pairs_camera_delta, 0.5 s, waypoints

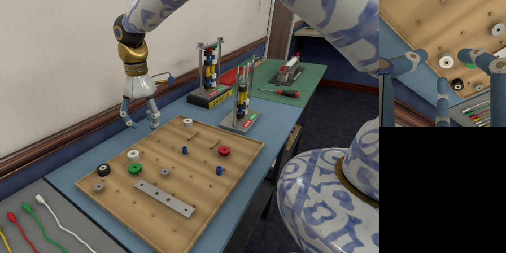R -132 -13 642, 4 86 51, -22 51 -83, 47, tips 0 -31 146, 27 16 147, -27 16 147. Base. Camera 1220, -4 -85 -52

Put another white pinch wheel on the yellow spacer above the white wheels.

position x=-46 y=+61 z=+7 rotation rx=-0.1 ry=-5.0 rz=-2.4 grip=+1 thumb thumb_x=+0 thumb_y=+0 thumb_z=+0 index index_x=-1 index_y=-1 index_z=+0 middle middle_x=+0 middle_y=-1 middle_z=+0 | base forward=+0 left=+0 turn_left=+0.0
